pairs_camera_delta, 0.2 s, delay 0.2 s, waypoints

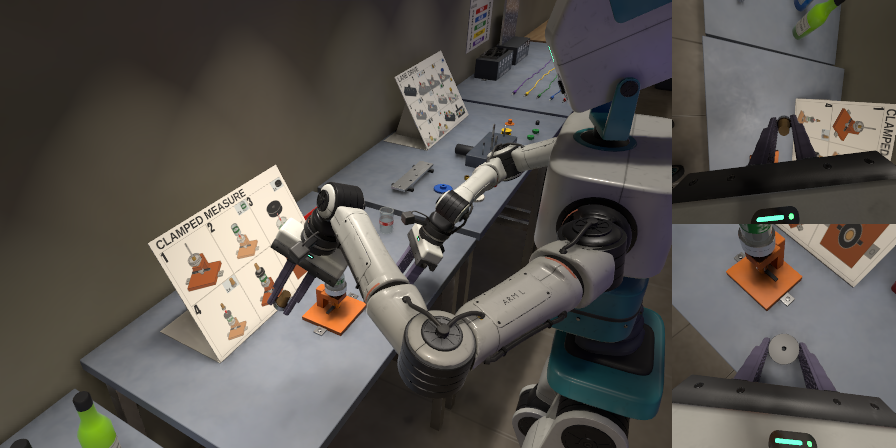R 145 159 1345, -46 77 44, -5 -53 85, 53. L -102 146 1014, -42 70 58, -84 -54 3, 24. Base. Camera 871, -3 -85 -53

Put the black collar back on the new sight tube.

R: position x=-2 y=-51 z=-32 grip=-6 | L: position x=+0 y=+0 z=+0 rotation rx=-0.4 ry=+0.1 rz=-0.2 grip=-24 | base forward=-1 left=+0 turn_left=+0.0
